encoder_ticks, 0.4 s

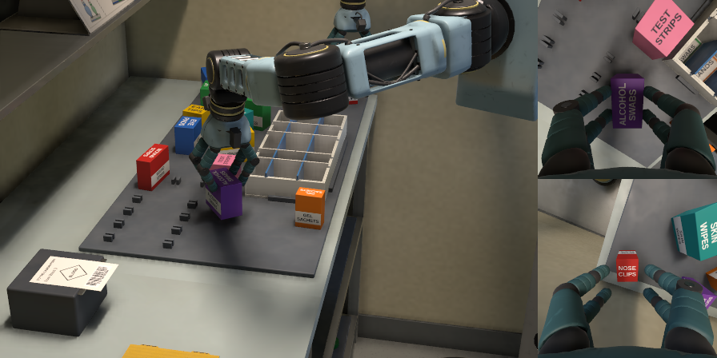R joints 82 52 -90 75 -93 82 160, 552 -339 114, 1 0 -100, 72 69 0, 44, tips 19 -30 131, 19 30 131, -19 31 131, -19 -31 131. L joints 84 72 -99 109 -98 67 -83, 463 313 96, 14 -8 -99, -52 -85 0, 39, tips 19 27 130, 19 -27 131, -19 -27 131, -19 27 131. Torso joints 679. Base. Camera -385 1480 810, 48 -75 -45, -84 -54 0
2978,2635,1021,2897,986,2976,3866,44,19,-30,131,19,30,131,-19,31,131,-19,-31,131,2999,2869,921,3288,928,2812,1102,39,19,27,130,19,-27,131,-19,-27,131,-19,27,131,679,0,0,2048

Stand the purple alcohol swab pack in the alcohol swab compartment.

2976,2633,1020,2895,986,2975,3865,45,19,-31,131,19,31,131,-19,32,131,-19,-32,131,3067,2768,983,3344,979,2928,1159,24,19,24,130,19,-22,130,-19,-21,129,-19,21,129,680,0,0,2048
